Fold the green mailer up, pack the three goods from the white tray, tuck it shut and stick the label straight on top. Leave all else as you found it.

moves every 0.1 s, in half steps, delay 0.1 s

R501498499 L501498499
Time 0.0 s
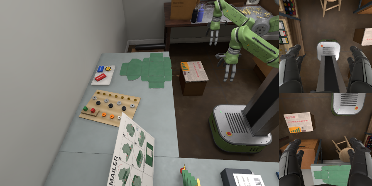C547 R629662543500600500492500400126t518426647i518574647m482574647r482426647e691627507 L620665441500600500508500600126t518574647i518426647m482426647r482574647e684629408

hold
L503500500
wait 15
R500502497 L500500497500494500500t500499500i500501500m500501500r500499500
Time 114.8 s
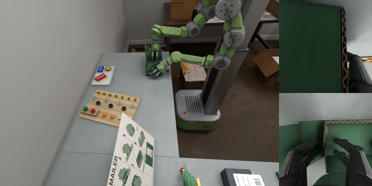C547 R514702549493600501493500400039t518474647i518529647m482529646r482476646e593648562 L502704498422562508495507400014t518517643i518487642m482492644r482513644e619654459

hold
R500470503500500497500 L505524491t500489495i500512494m500523486r500476488
R500438503500500494500 L503510497t500478488i500527484m500536473r500463476
R497422503500500494500 L500506494t500478488i500526484m500537471r500462475
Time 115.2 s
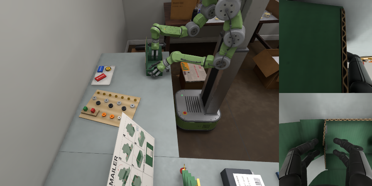C547 R514695549495600501493500400039t518474647i518529647m482529646r482476646e592647562 L502704498422562508493503400005t518514642i518493639m482492644r482512643e619655459

R500422503500500494500 Li500520488
R502422504500500494500 Lt500482490
R502428504500500494500
R500456503500500494500 L500510494
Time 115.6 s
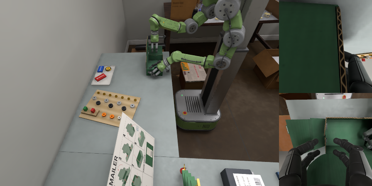C547 R514679550498600500494500400039t518474647i518529647m482529646r482476646e588639561 L502704498420560507492501400003t519513642i518493639m482493644r482511643e619655458

hold
hold
R500502500
hold
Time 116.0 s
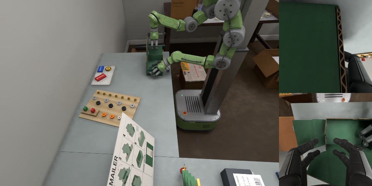C547 R514677550500600500494500400039t518474647i518529647m482529646r482476646e587637561 L502704498420560507492501400003t519513642i518493639m482493644r482511643e619654458

hold
hold
R503500500
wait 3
Rt501497501i500502501m500503501r500497501
Rt501486504i500513503m500513504r500485504
Rt500470504i500529503m500529504r500468504
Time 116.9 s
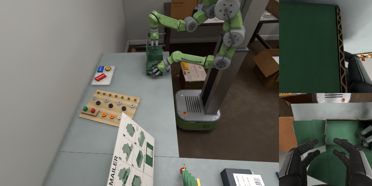C547 R515677550500600500494500400042t518473647i518530647m482530647r482475647e587637561 L502704498420560507492501400003t519513642i518493639m482493644r482511643e619654458

Rt500463501i500538500m500538500r500457500
Rt500467497i500533497m500533497r500463497
Rt500479496m500520496
Rt500488496r500490497
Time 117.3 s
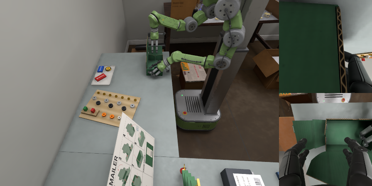C547 R515677550500600500494500400120t519433649i518569648m482569648r482432649e587637561 L502704498420560507492501400003t519513642i518493639m482493644r482511643e619654458

Rt500495498
Rt500499499
R502494510496500502500t500512500i500495499m500495499r500505499
R503484530489500501500t500514501i500489500m500489500r500511500e511486515 Le503504497
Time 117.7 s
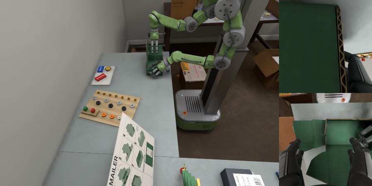C547 R515677550500600500494500400126t519426646i518573647m482574647r482426647e587637562 L502704498420560507492501400003t519513642i518493639m482493644r482511643e619654458

R504480547483500501500t500512500i500489500m500489500r500512500e510484519
R505488555480500501500t500507500i500489500m500489500r500511500e510492522
R502502555477500501500t500505500i500490500m500489500r500511500e506502524
R499514555477500501500t500504500i500490500m500490500r500511500e501506523
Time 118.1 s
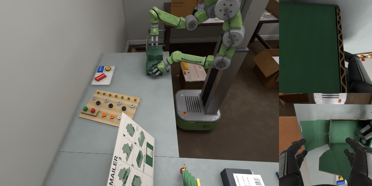C547 R515674560499599487494487401103t518441647i518560647m482560647r482440647e589635566 L502704498420560507492501400003t519513642i518493639m482493644r482511643e619654458

R498520554477500501500t500505500i500489500m500489500r500511500
R496522553479500503500t500506500i500489500m500489500r500511500
R495524551480500501500t500507500i500489500m500489500r500511500
R495524551479500500500t500508500i500489500m500489500r500512500
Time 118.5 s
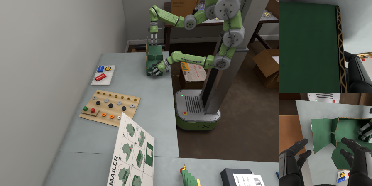C547 R515678571498595470494470405084t518447647i518547647m482547647r482453647e588637572 L502704498420560507492501400003t519513642i518493639m482493644r482511643e619655458

R497524551477500501500t500508500i500489500m500489500r500512500
R499526552479500503500t500508500i500495500m500495500r500505500
R497526551479500503500t500508500i500495500m500495500r500505500
R496524550479500503500t500509500i500496500m500496500
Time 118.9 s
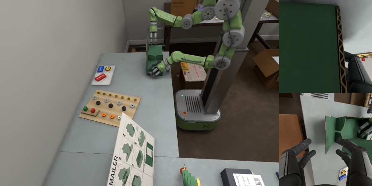C547 R514683582497589454495454411064t518457647i518537647m482537647r482464647e584638579 L502704498420560507492501400003t519513642i518493639m482493644r482511643e619655458

R497518540483500501500t500503499i500494499m500494499r500506499
R498508520t500515497i500476494m500476494r500524494
R500502503t500504500i500499500m500499500r500501500
Rt500510499i500490498m500490498r500509498
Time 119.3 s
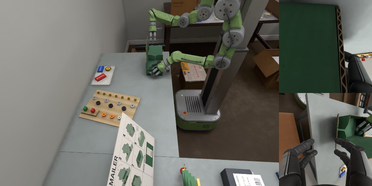C547 R513686588497584445495445417040t518468646i518524645m482524645r482477645e581637583 L502704498421560507492501400003t519513642i518493639m482493644r482511643e619655458

Rt500497501i500511502m500511502r500488502 Lt500483491i500521487m500537472r500463475
Rm500508501r500492501
hold
R499498499
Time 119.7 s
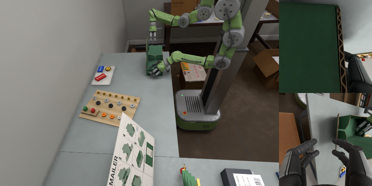C547 R513686588496584446495446416046t518468646i518530646m482530646r482470646e581637583 L502704498420560507492501400003t519513642i518493639m482493644r482511643e619655458

hold
R501498499
hold
hold
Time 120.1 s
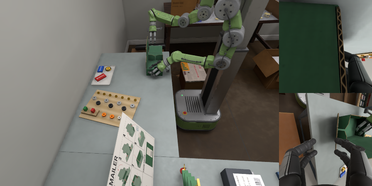C547 R513686588497584446495446416049t518468646i518532646m482533647r482468646e581637582 L502704498420560507492501400003t519513642i518493639m482493644r482511643e619655458

R517522505497504500500
R531544504497508500500
R523548489497506500500
R505534470
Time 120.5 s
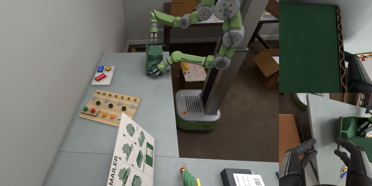C547 R517692588495583445492444417049t518468646i518532646m482533647r482467646e586641581 L502704498421560507492501400003t519513642i518493639m482493644r482511643e619655458

R497510455
R495488448
R494476447
R497474446500500500500
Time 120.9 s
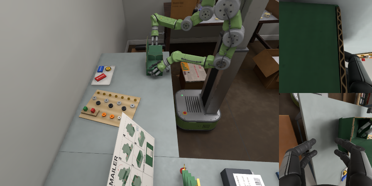C547 R517693579494583445492444417049t518468646i518532646m482533647r482467646e588643577 L502704498421560507492501400003t519513642i518493639m482493644r482511643e619655458

R495472448503500500500
R495474448
R494478447503500500500
R494482449503500500500
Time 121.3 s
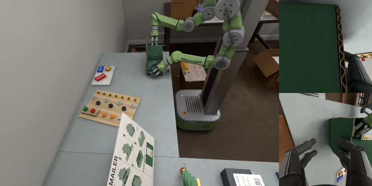C547 R516687567494584446492446416049t518468646i518532646m482533647r482467646e590643573 L502704498420560507492501400003t519513642i518493639m482493644r482511643e619655458

R497490468
hold
hold
Li501521487
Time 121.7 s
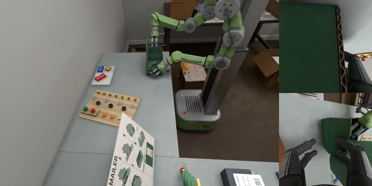C547 R515686562495585447492447416049t518468646i518532646m482533647r482467646e591644571 L502704498420560507492501400003t519513642i518493639m482493644r482511643e619655458

R500500500 Li501521487
Li501521487
R499500486 Li501521487
R496500465503500500500
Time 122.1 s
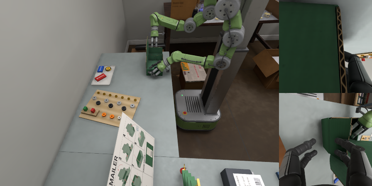C547 R515686561495585447492447416049t518468646i518532646m482533647r482467646e591644571 L502704498420560507492501400003t519513642i518493639m482493644r482511643e619655458

R494506449506500500500
R492516445508500499500
R489526450508500499500
R482532457508500499500
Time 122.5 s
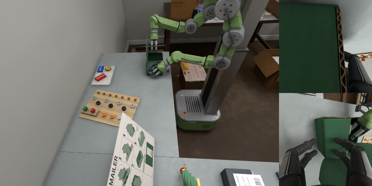C547 R513689550495588452491452413049t518468646i518532646m482531646r482467646e591645568 L502704498420560506492501400003t519513642i518493639m482493644r482511643e619655458

R484528470508500499500m500503501
R492514485
Rm500502501
R500502500
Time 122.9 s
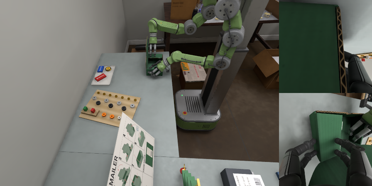C547 R511692546495589455491455411049t518468646i518532646m482533647r482467646e590646567 L502704498421561506492501400003t519513642i518493639m482493644r482511643e619655458

hold
R499508499507502504500t500505500i500495500m500495500r500505500
R497516495518506510500
R497522495528510520500m500494499
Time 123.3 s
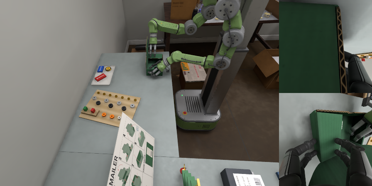C547 R510694546491592461491460409045t518470647i518531646m482531647r482470646e592647566 L502704498421561506492501400003t519513642i518493639m482493644r482511643e619655458

R497520497532512531500t500499500i500501500m500494499r500499500
R499518499532512539500m500494500
R499516499532512545500
R499512501531510546500m500496500 Li501521486m501537472r501463474
